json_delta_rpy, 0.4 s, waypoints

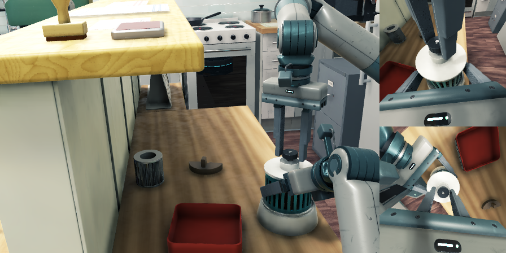R 486 -73 177, 0 0 -100, 81 -58 0, 44. L 489 -78 86, 25 -77 -59, -95 -31 0, 106. Camera 694 722 562, 2 -93 -36, -100 -1 -5

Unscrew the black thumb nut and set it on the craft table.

{"right": {"position": {"x": 0.2, "y": -0.3, "z": 0.3}, "rotation": {"roll": 0.2, "pitch": 0.2, "yaw": -59.7}}, "left": {"position": {"x": -0.1, "y": -0.3, "z": -1.9}, "rotation": {"roll": 0.1, "pitch": 0.0, "yaw": 0.0}, "grip": 0.79}}
